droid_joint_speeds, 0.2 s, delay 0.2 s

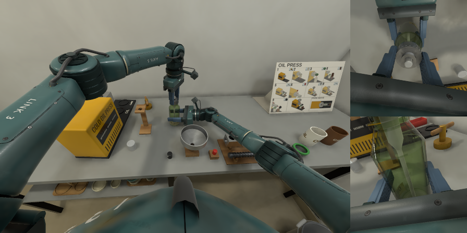R joints 54 14 -63 49 -41 52 -96, 586 53 60, 12 98 -17, 99 -12 0, 57. L joints 99 4 -100 49 -77 89 -69, 584 35 165, 0 0 -100, -92 40 0, 41. Torso joints 376. Base. Head 3 43. Camera 110 5 490, 73 4 -68, 6 -100 0

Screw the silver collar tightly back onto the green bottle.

[0.00, 0.00, 0.00, 0.00, 0.00, 0.00, 0.00, 0.57, -0.04, 0.01, 0.10, 0.00, -0.09, 0.04, -2.07, 0.72, 0.000, 0.000, 0.000, 0.00, 0.00, 0.00]
